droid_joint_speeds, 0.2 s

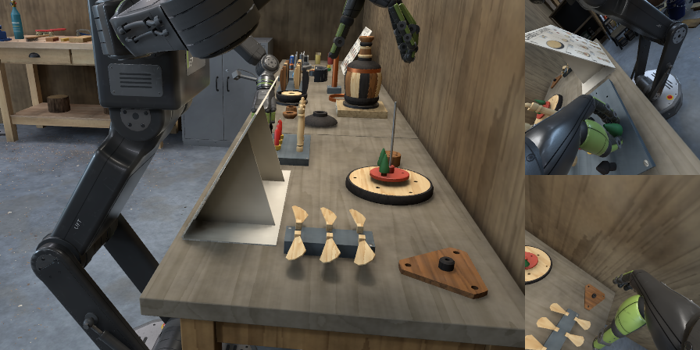R joints 98 54 -66 120 -104 98 -119, 448 -202 375, 0 0 -100, 100 0 0, 96, tips 15 -12 123, 21 106 124, 4 106 125, -13 107 122, -28 104 102. L joints 64 106 -106 105 131 -58 -118, 183 446 44, 0 0 -100, 0 100 0, 21, tips 15 -28 125, 25 -63 127, 6 -64 126, -10 -40 66, -21 -39 59. Torso joints 453. Base. Camera 362 -1007 464, -11 93 -36, 99 12 1

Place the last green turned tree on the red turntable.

[0.00, 0.00, 0.00, 0.00, 0.00, 0.00, 0.00, 0.00, 0.000, 0.000, 0.000, 0.000, 0.000, 0.000, 0.000, 0.000, 0.000, 0.000, 0.000, 0.000, 0.000, 0.000, 0.000, 0.00, 0.00, 0.00, 0.00, 0.00, 0.00, 0.00, 0.83, 0.000, 0.011, -0.005, -0.005, -0.012, -0.004, 0.000, 0.020, 0.000, 0.000, 0.000, 0.000, 0.000, 0.000, 0.000, 0.000, 0.000, 0.000, 0.00]
